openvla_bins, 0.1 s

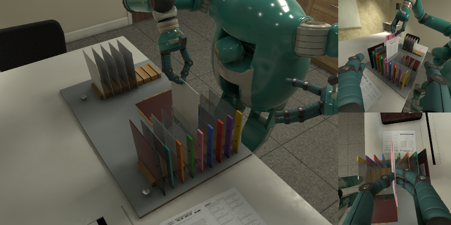R 35 -104 961, 24 93 28, -86 34 -39, 0, tips 0 -6 145, 12 7 146, -12 6 146. L 315 -38 852, -87 -7 48, 39 -68 62, 126, tips 0 75 145, 12 -74 147, -12 -74 147. Base. Camera 947, 0 -74 -67

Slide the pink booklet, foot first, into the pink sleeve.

128 137 138 127 128 126 1 128 128 128 128 128 128 128 128 128 128 128 128 128 128 128 255 128 128 128 128 128 128 128 128 128 128 128 128
